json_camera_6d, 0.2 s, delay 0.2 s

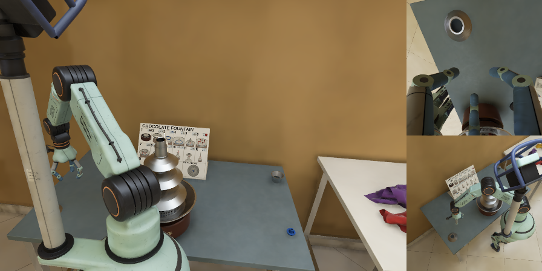R -602 175 1128, -4 88 48, 71 -32 63, 64, tips 0 -40 146, 35 20 147, -35 20 147. Base. Camera 913, 4 -88 -47
{"arm": {"position": [-0.602, 0.175, 1.128], "rotation": [-0.703, -0.365, 0.611, 0.711, -0.317, 0.628], "gripper": 0.064, "thumb": [0.000, -0.040, 0.146], "index": [0.035, 0.020, 0.147], "middle": [-0.035, 0.020, 0.147]}, "base": [0.000, 0.000, 0.000]}

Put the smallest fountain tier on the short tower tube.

{"arm": {"position": [-0.672, 0.243, 1.149], "rotation": [-0.736, -0.349, 0.580, 0.676, -0.328, 0.660], "gripper": 0.064, "thumb": [0.000, -0.040, 0.146], "index": [0.035, 0.020, 0.147], "middle": [-0.035, 0.020, 0.147]}, "base": [0.000, 0.000, 0.000]}
